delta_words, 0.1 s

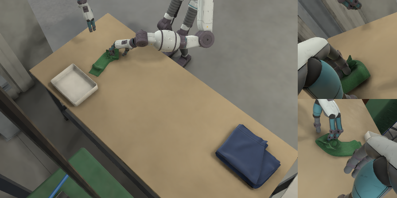R -440 1542 1458, 0 100 0, 28 0 -96, 50, tips 21 23 153, 30 93 154, 6 93 154. L -252 1647 1287, -29 96 0, 96 29 -3, 50, tips 21 -24 153, 29 -94 155, 6 -95 154. Base. Camera 1677, -2 88 48, 100 2 0

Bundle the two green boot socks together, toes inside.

R right 0t500500500i500501500m499500500 L left 3 down 2 tipaway 0 close 21t501483497i500511498m500506499
